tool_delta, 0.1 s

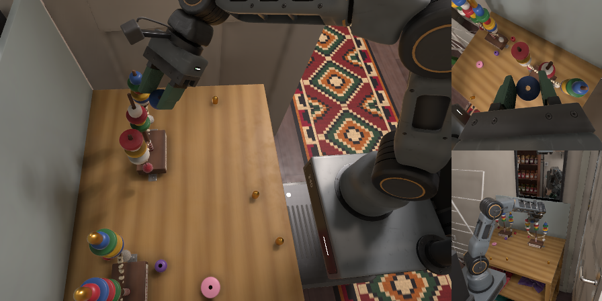R -103 436 327, -48 71 -52, -73 1 68, 42. Base. Camera 716, 5 90 44, 100 -6 0

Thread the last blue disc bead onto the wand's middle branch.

R513528489487501511490
